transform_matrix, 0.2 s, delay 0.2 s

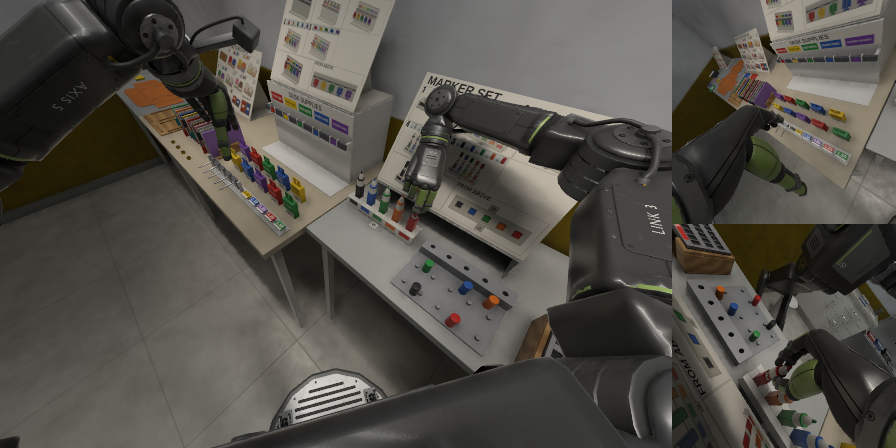R 451 -311 132, -1 3 -100, -86 52 2, 13, tips 15 32 124, 24 60 125, 6 58 125, -10 42 56, -22 41 51. L 555 99 300, 0 0 -100, -100 0 0, 96, tips 15 12 123, 21 -106 124, 4 -106 125, -13 -107 122, -28 -104 102. Base. Camera 100 -18 524, 64 -14 -75, -21 -98 0
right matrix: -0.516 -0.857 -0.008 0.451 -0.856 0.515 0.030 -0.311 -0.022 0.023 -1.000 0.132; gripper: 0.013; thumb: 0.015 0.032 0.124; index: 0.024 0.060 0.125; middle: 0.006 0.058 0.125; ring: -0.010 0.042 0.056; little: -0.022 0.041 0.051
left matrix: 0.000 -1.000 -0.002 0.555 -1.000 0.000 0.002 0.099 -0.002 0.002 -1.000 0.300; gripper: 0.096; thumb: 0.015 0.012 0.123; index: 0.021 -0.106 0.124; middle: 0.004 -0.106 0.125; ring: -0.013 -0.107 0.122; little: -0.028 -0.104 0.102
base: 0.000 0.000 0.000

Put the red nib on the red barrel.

right matrix: -0.517 -0.856 -0.015 0.452 -0.856 0.516 0.049 -0.311 -0.034 0.038 -0.999 0.121; gripper: 0.000; thumb: 0.016 0.046 0.120; index: 0.023 0.053 0.123; middle: 0.006 0.051 0.122; ring: -0.011 0.042 0.056; little: -0.021 0.041 0.051
left matrix: 0.000 -1.000 -0.001 0.555 -1.000 0.000 0.002 0.098 -0.002 0.001 -1.000 0.300
